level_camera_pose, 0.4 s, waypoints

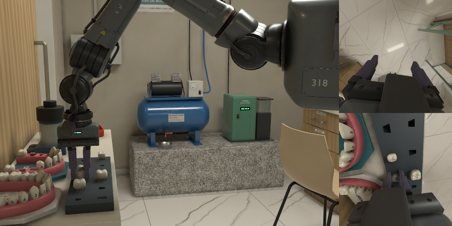R -218 294 830, 0 100 0, 98 0 19, 21. L 345 14 606, 0 100 0, -91 0 41, 94. Base. Camera 333, 0 17 99, 100 0 0
R445573458500600500598500519021 L586503401500600500409500541094 B500500500

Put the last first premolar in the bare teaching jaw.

R445571458500600500598500519011
